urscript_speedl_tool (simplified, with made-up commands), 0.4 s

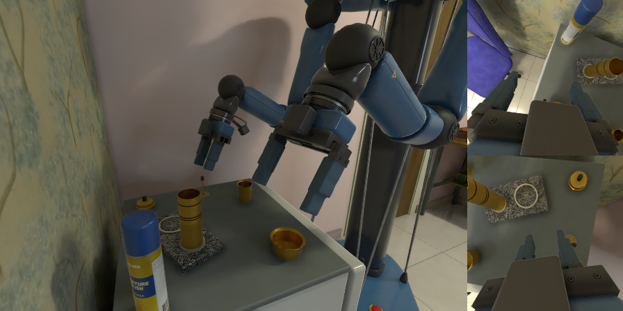R -84 226 607, -34 89 -29, -64 0 77, 41. L 73 154 305, -45 85 -27, -52 0 85, 94. Base. Camera 361, 0 32 95, 100 1 0

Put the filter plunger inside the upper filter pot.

right: speedl(in_tool([-0.104, 0.124, -0.013, -0.13, 0.05, 0.24]), a=5)
right: rq_move(144)
left: speedl(in_tool([0.000, 0.000, 0.000, 0.00, 0.00, 0.00]), a=5)
left: rq_move(1)
set_base([0.000, 0.000, 0.000])
